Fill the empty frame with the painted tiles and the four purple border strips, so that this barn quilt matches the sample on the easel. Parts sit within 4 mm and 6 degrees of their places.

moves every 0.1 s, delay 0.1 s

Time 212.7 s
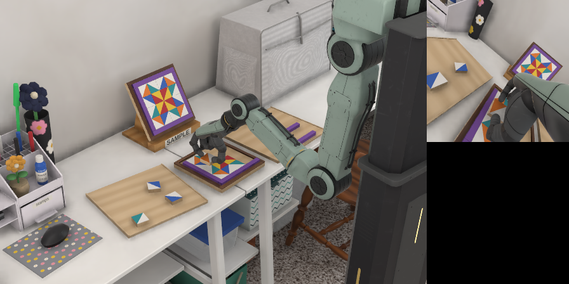C531 R501799716499600500421500562020t523529629i523582631m508554576r487552568e583765641

R554509529500504499500
R547511525501504499500
R537511520501503499500
R525510513500502499500
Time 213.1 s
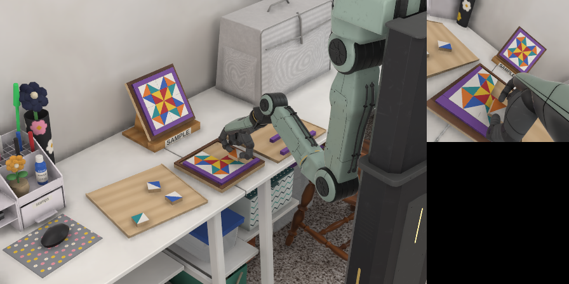C531 R525803728499600500425499566020t523529629i523582631m508554576r487552568e588766637

R514507507
R506504503
hold
hold
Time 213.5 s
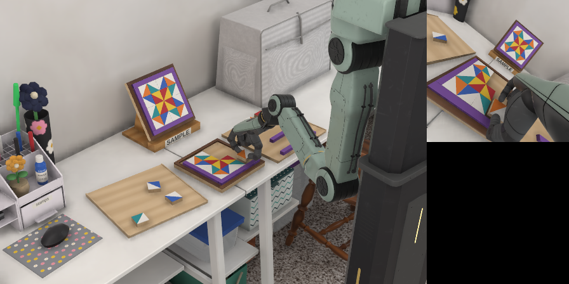C531 R529805730500600500426500567020t523529629i523582631m508554576r487552568e588766637

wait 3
R500501500
R499502500500501500500
R499504500
R499505500
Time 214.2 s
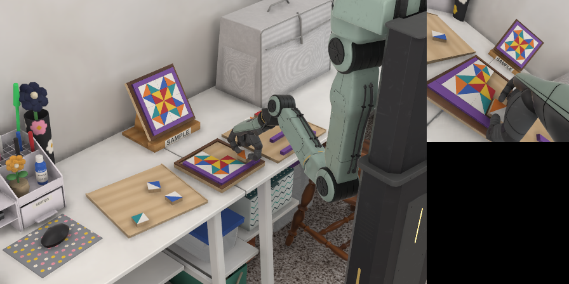C531 R529805730500600500426500567020t523529629i523582631m508554576r487552568e588766637

R500505500
R500505500
R500506500
R500506500
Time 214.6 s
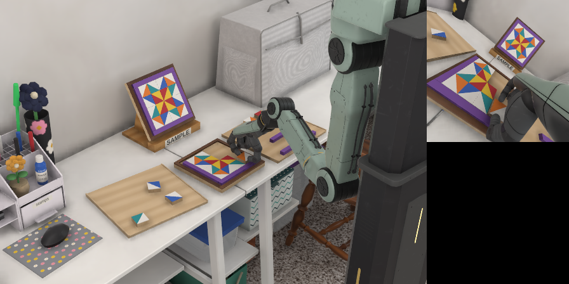C531 R528808730500600500426500568020t523529629i523582631m508554576r487552568e588766636

R500504499
R500501497
R500501497
hold
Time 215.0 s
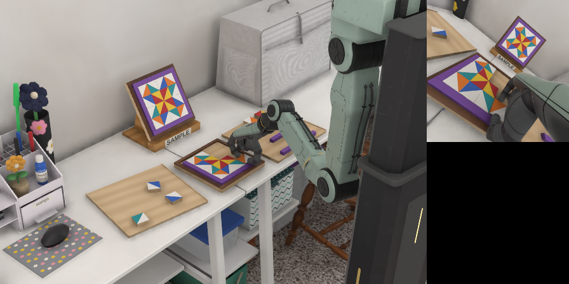C531 R528809730500600500426500568020t523529629i523582631m508554576r487552568e589766636

hold
Rt500502499i501496499
Rt500501500i500499500
Rt500499500i500501500
hold
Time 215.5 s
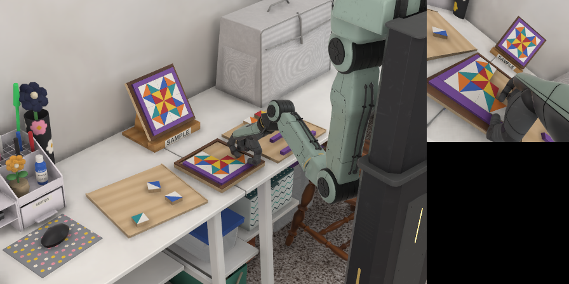C531 R528809729500600500426500568020t522529629i523583631m508554576r487552568e589766636

Rt500498500i500501499
Rt500497501i500502500
Rt500495501i499504500
Rt500494500
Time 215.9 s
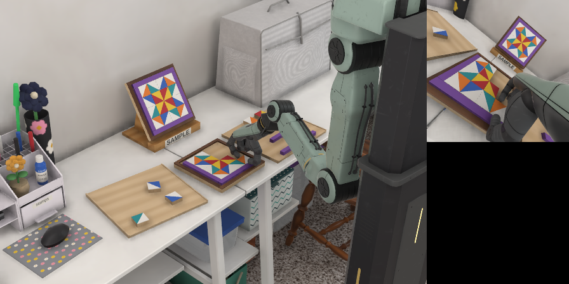C531 R528809729500600500426500568022t522528628i523585631m508554576r487552568e589766635

R500501500t500495500
Rt500496501
R500499500t500498501
R500495500
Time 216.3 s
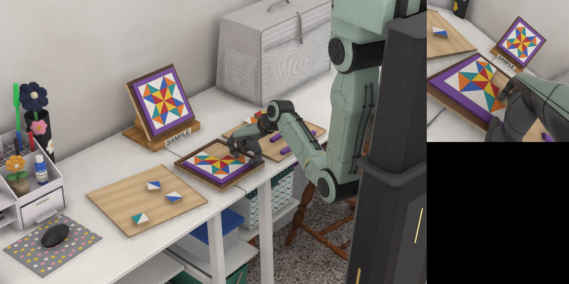C531 R528809729500600500426500568029t522523628i522587631m508554576r487552568e589766636

R500491501
R500487503t500502500m500499505r500498505
R502487509t500503500m500500507r500499506
R505489520m500500507r500499506
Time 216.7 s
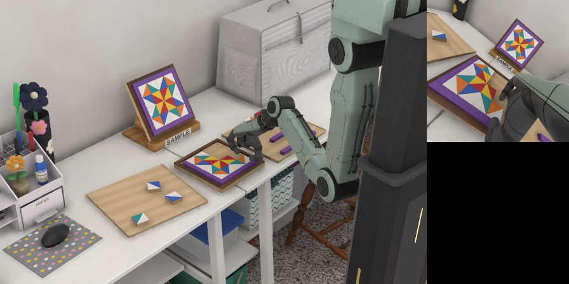C531 R529805730500600500426500568028t522523629i522587631m508553579r487550571e588766636

R508492532m500500507r500499506
R511494546m500499506r500498505
R513497555500501500500r500499504
R515499559m500500502
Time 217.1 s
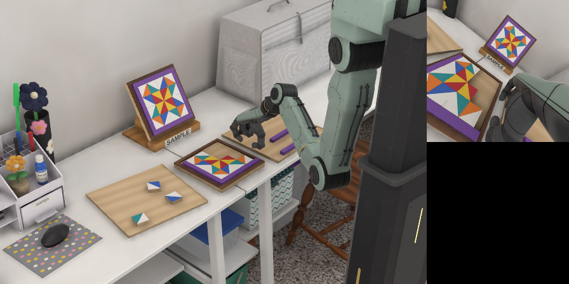C531 R532802747500600500426500568026t522525629i522587631m508552588r487549578e584765648

R515499561r500500501
R515499562501501499500
R515500560
R514502555501501500500
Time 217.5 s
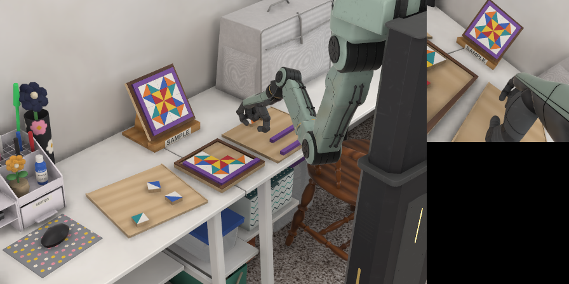C531 R539802774500600499427501568026t522525629i522587631m508553589r487549579e581759671

R512503551
R511504545
R510505540
R508506537502501500500
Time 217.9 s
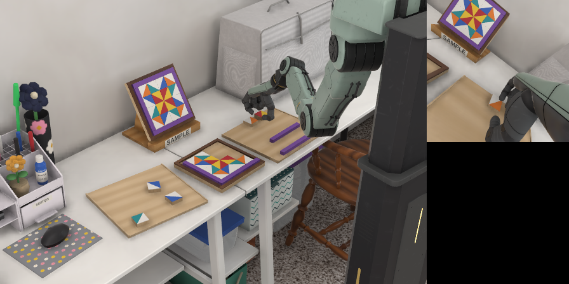C531 R544804796500600499427501569026t522525629i522588631m508553589r487549579e581748692

R507507533
R506508528501501500500
R505508521
R503506512
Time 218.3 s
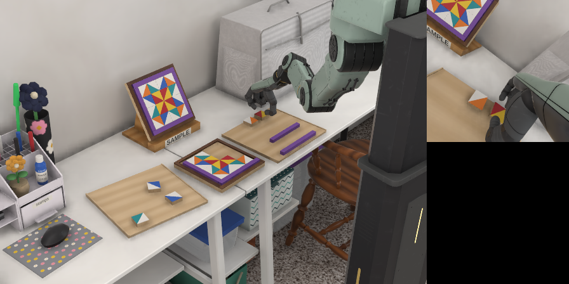C531 R547807811500600499428500570026t522525629i522588631m508553589r487549579e581732710

R500504504
hold
hold
R500500500
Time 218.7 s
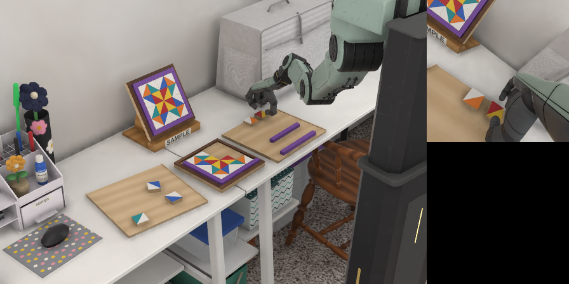C531 R547808812500600500428500570026t522525629i522588631m508553589r487549579e581731711

hold
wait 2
R500505500
R500509500
R500509500
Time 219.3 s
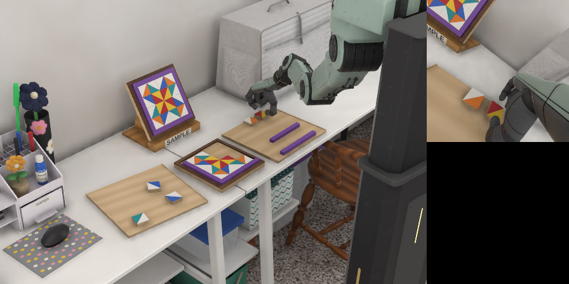C531 R547809812500600500428500570026t522525629i522588631m508553589r487549579e581731711

R500507500
R500504500
hold
hold
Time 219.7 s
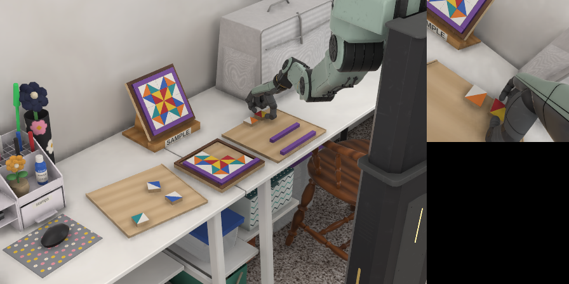C531 R547812812500600500428500570026t522525629i522588631m508553589r487549579e581729713

Rt500502500i500498500
Rt500505500i501495500
Ri501495500
Rt500504500i501495500
Rt500499500i500499500
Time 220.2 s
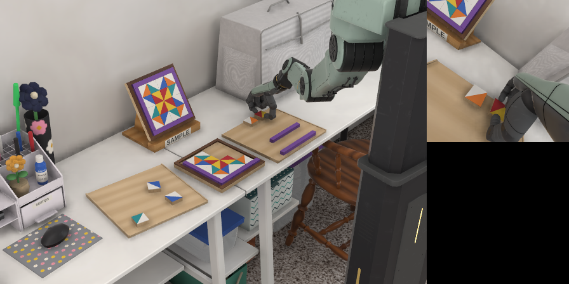C531 R547812812500600500428500570020t522529629i523583631m508553589r487549579e581729713

Rt500500499i500498499r500500499
Rt500502498i500496498m500500496r500500496
hold
R500499500t501504499i501496499m500500496r500500496
R500494500i501495499m500500496r500500497
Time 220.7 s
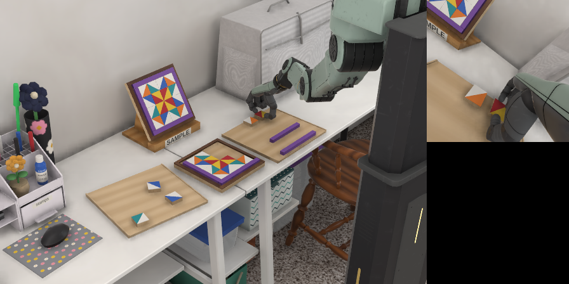C531 R547812812500600500428500570020t522529629i523582630m508553585r487549576e581729713

R499487500t500504499m500500496r500500497
R498480498m500500496r500501497
R497476494
R492479485m500500496r500501497
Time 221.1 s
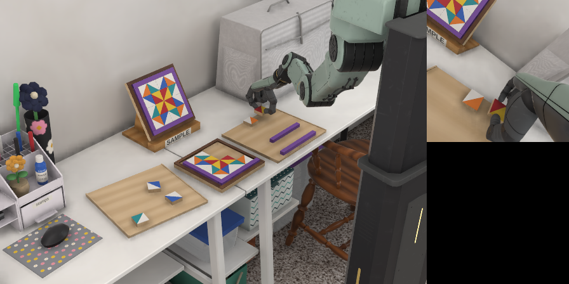C531 R547804811500600500428500570020t523529629i523582631m508553580r487550572e581734708

R487484478
R482490469m500501497r500501497
R479494462
R475497455499499500500
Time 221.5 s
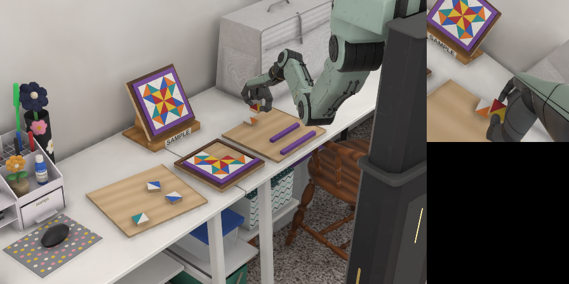C531 R541799800500600501428499570020t522529629i523582631m508553577r487550569e580742699

R471499449r500501499
R468501444499499500500
R468501443
R468502443499499500500
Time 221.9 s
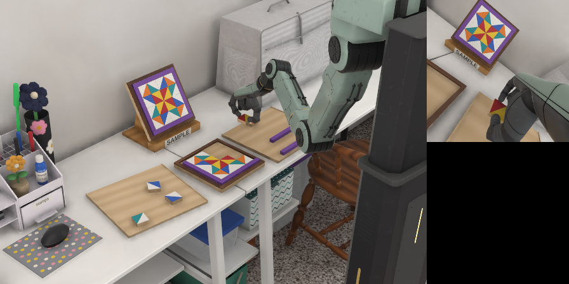C531 R527798774500600501428500569020t522529629i523582631m508554576r487552567e577756675

R468504444499498500500
R469506445
R470509446
R474511452
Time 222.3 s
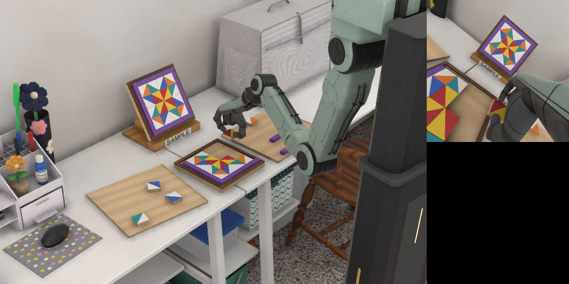C531 R514800749501600500427500568020t522529629i523582631m508554576r487552567e577762658

R479510463
R485509475500499501500
R492507487
R497504494
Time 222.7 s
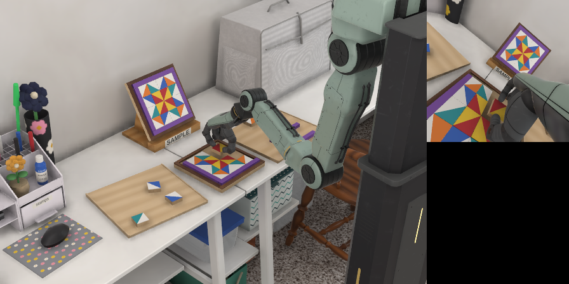C531 R507804737500600501426500568020t522529629i523582631m508554576r487552567e579764651

R499502498
hold
hold
hold
hold
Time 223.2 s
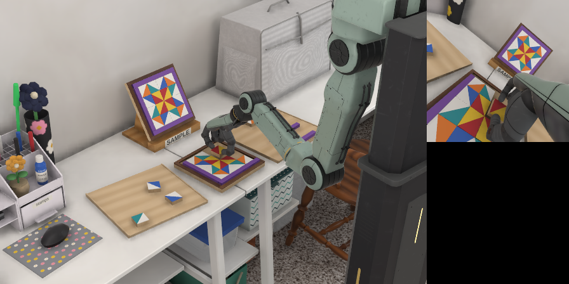C531 R507805737500600500426500567020t522529629i523582631m508554576r487552567e579764650

R500501500
R500502500
R501504500500501500500
R501505500
R500506500
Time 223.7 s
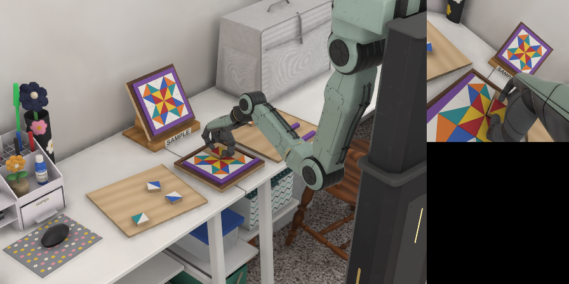C531 R507806737500600500427500568020t522529629i523582631m508554576r487552567e579764649

R500506501
R500505500
R500505500
R500504498
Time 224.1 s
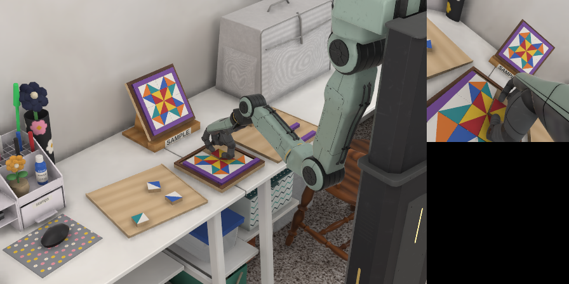C531 R507809737500600500427500568020t522529629i523582631m508554576r487552567e579764649

R500502496
hold
hold
hold
Rt500502499i500497498
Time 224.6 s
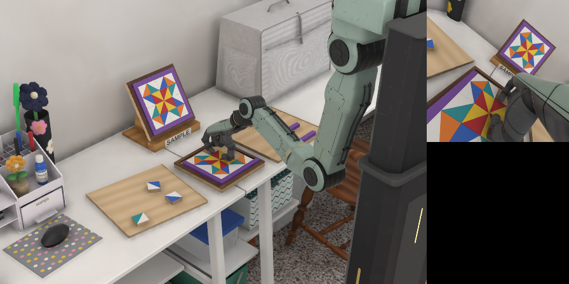C531 R507809736500600500427500568020t522529629i523582631m508554576r487552567e580764648

Rt500501500i500499500
Rt500499500i500501500
hold
Rt500498500i500501500
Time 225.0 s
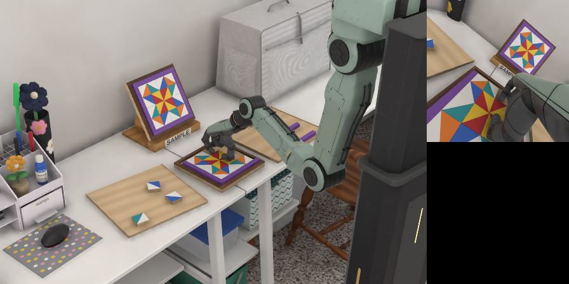C531 R507809736500600500427500568020t522529628i523583631m508554576r487552567e580764648

Rt500497501i500502500
Rt500494501i500504500
Rt500494501
hold
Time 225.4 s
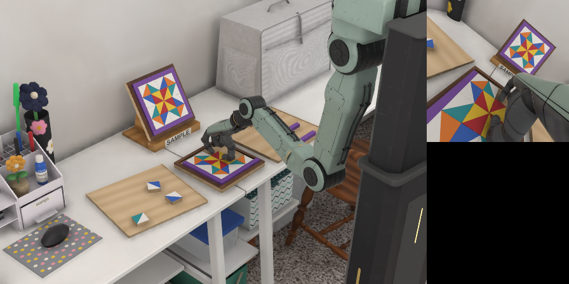C531 R507809736500600500427500568025t522526629i523586631m508554576r487552567e580764648

Rt500496501
R500499500
R500495500
R499491499t500499500
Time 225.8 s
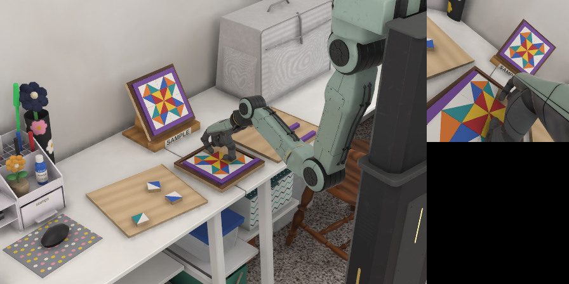C531 R507808736500600500427500568030t522521629i523587631m508554576r487552567e580764648

R498489498500499500500t500503500m500499505r500498505
R493489495500496500500t500504499i499500499m500500507r500497507
R484490488500492500500m500500507r500497508
R475492480500487500500m500500507r500499507
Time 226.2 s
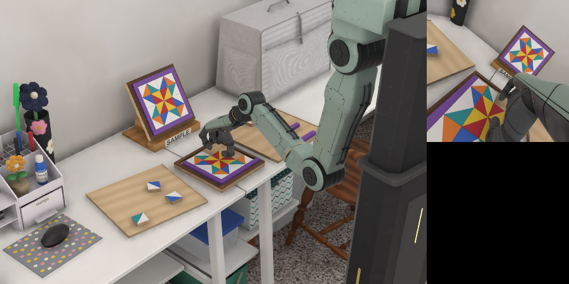C531 R503804733500600500423500563027t522525629i522587630m508553583r487548574e579764649

R465495473500482500500m500499506r500500505
R458497467499478500500
R455499464499476500500
R453500463499476500500m499500501r500500501
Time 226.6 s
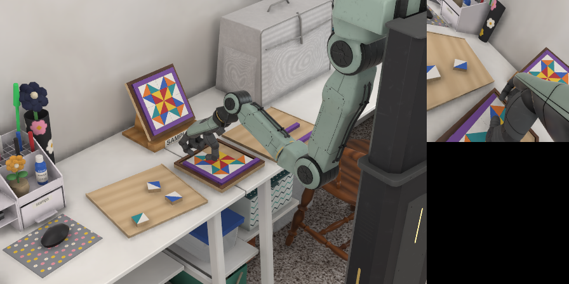C531 R489802721500600500408500540026t522525628i522587630m508552589r487548579e575764650

R453503462499475500500
R453504463499475501500m500500501
R455507464499476501500
R460508468499479501500
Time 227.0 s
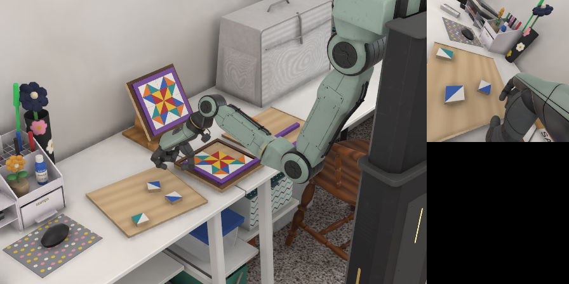C531 R466804702501600500400501499026t522525628i522587630m508552590r487548580e562760655

R468509474500483501500
R477508482500488501500
R487506490499493501500
R494504496
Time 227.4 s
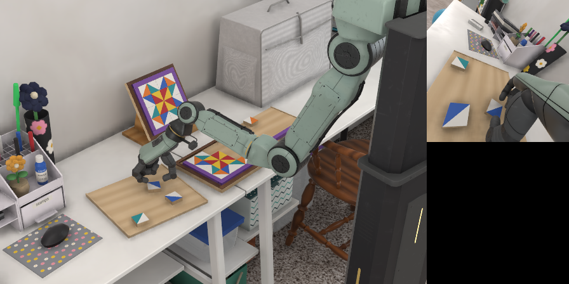C531 R456807694501600501402501481026t522525628i522587630m508552590r487548580e556758657

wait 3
R500500500
hold
hold
R500504500
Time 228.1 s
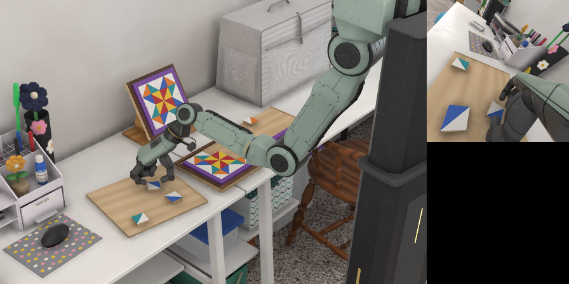C531 R455808693500600500402500480026t522525628i522587630m508552590r487548580e555757657

R500508500
R500509500
R500507500
R501504500
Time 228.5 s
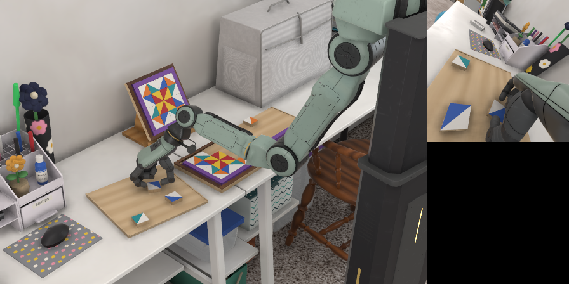C531 R455811693500600500402500480026t522525628i522587630m508552590r487548580e555757657

hold
R500500500
hold
Rt500501500i500498500
Rt500505500i500495500
hold
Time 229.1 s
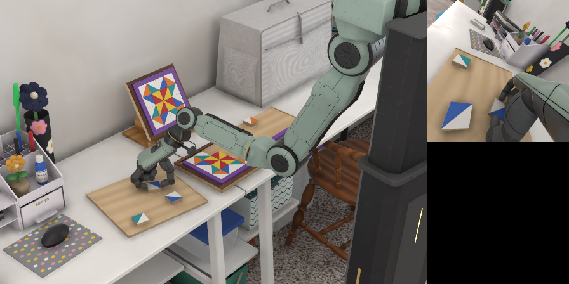C531 R455812693500600500402500480025t522526628i522586630m508552590r487548580e555757657

Ri500495500
Rt500499500i500498500
Rt500500499i500498499m500500499r500500499
Rt501502499i501497498m500500496r500500496
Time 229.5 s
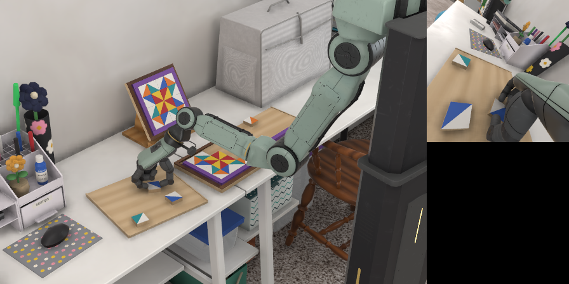C531 R455812693500600500402500480020t522528629i523582630m508552590r487548580e555757657

Rt501503499
R500499500t501504499i501496499m500500496r500500496
R500494500t500504499i500495499m500500496r500500497
R500487500m500500496r500500497
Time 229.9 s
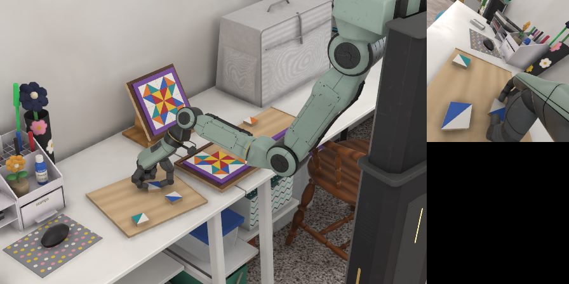C531 R455811693500600500402500480020t523529629i523582630m508552584r487548575e555757657

R502481501m500500496r500500497
R505477505500502500500m500500496r500501497
R511480512500507500500
R518484520500511500500m500500497r500501497
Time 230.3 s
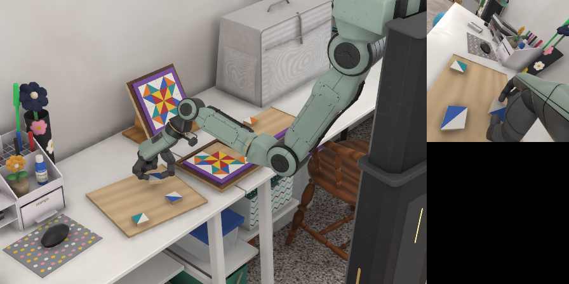C531 R456803695500600500402500483020t523529629i523582631m508553580r487549571e555757657

R527489530500516500500
R534493538500520500500m500501497r500501498
R539498541500523499500
R540500544500524499500m500501499r500502499
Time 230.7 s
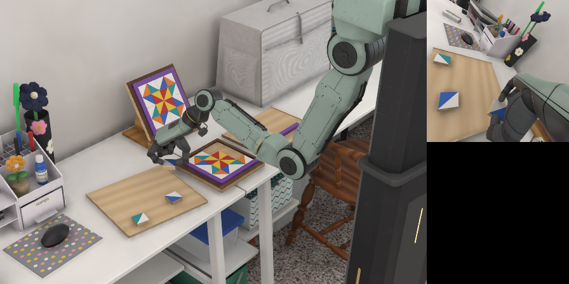C531 R471799712500600500401500514020t522529629i523582631m508553576r487550568e565760657

R540502545500525500500
R540504545501525499500
R539507543501524499500
R536509540501522499500
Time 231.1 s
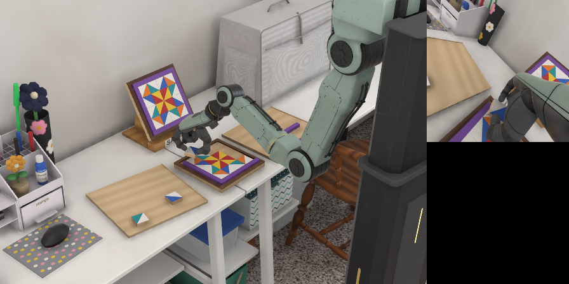C531 R487800729500600499411500545020t522529629i523582631m508554576r487552568e570762656

R530510533501518499500
R522509524501513499500
R513507514501508499500
R506505507501504500500
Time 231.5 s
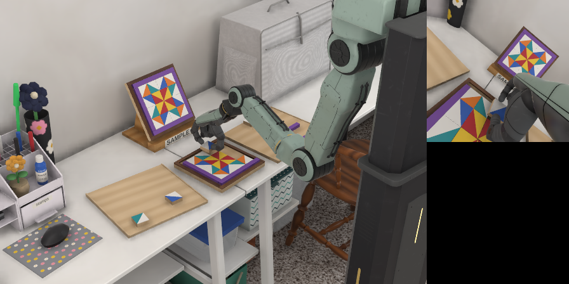C531 R499804742500600500425500566020t522529629i523582631m508554576r487552568e573762657

R502503503
hold
hold
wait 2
R500501500
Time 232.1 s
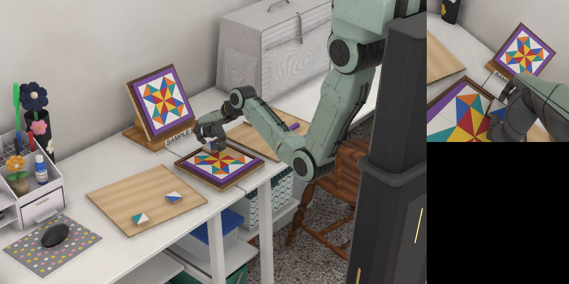C531 R499805743500600500426500567020t522529629i523582631m508554576r487552568e574762657

R500503501
R500505501
R500506501
R500506500
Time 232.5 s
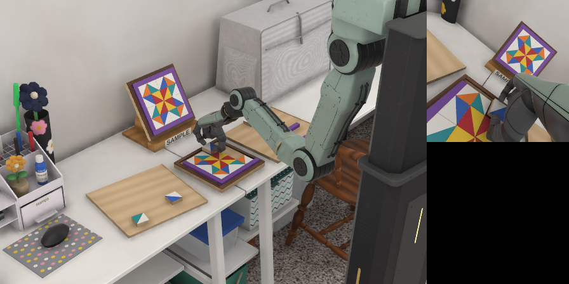C531 R499807744500600500426500567020t522529629i523582631m508554576r487552568e574762657

R500505500
R500505500
R500505499
R500504498
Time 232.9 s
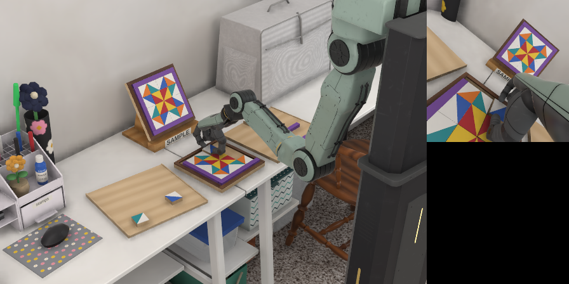C531 R499809744500600500426500567020t522529629i523582631m508554576r487552568e574762657

R500502497
R501501497
hold
R500501499
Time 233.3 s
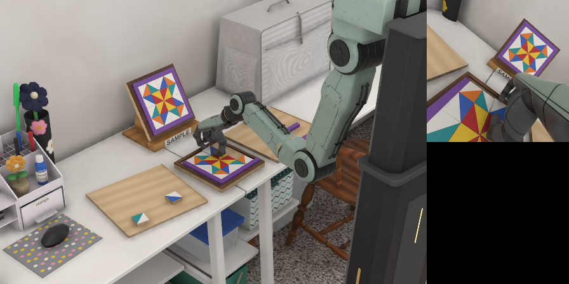C531 R499809743500600500426500567020t522529629i523583631m508554576r487552568e574762656

hold
Rt500503499i501496499
Rt500501500i500498500
R500501500t500499500i500501500
hold
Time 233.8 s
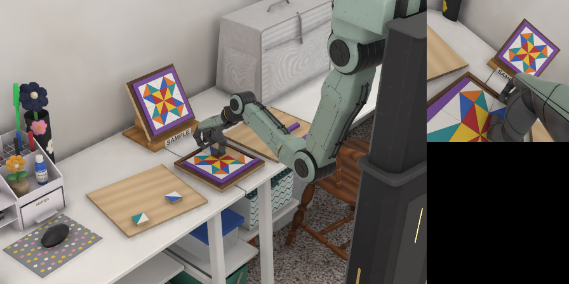C531 R499809743500600500426500567020t522529629i523583631m508554576r487552568e574762656

Rt500498500
Ri500502500
Rt500496501i499503500
Rt500495501i499503500
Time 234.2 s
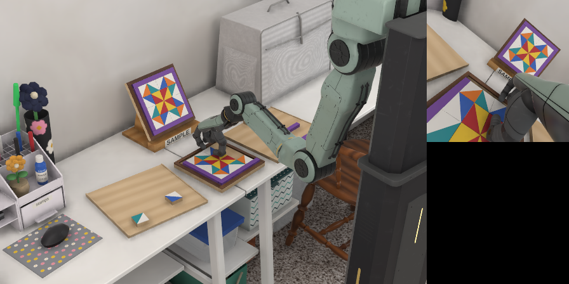C531 R499809743500600500426500567023t522528628i522585631m508554576r487552568e574762656

Rt500495501
Rt500496501
hold
R500497500
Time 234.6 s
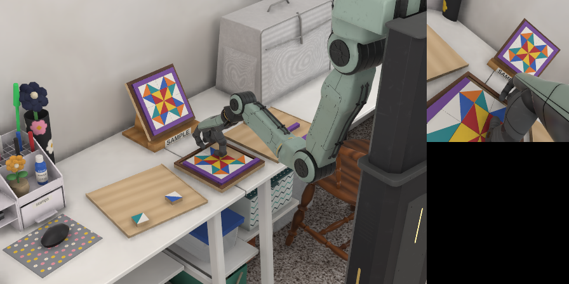C531 R499809743500600500426500567028t522524629i522587631m508554576r487552568e574762656

R500493500
R499489498500500500500t500501500i500501500m500499503r500499503
R498487495t500502499i500501499m500500507r500497507
R493488486500501500500m500500507r500497508
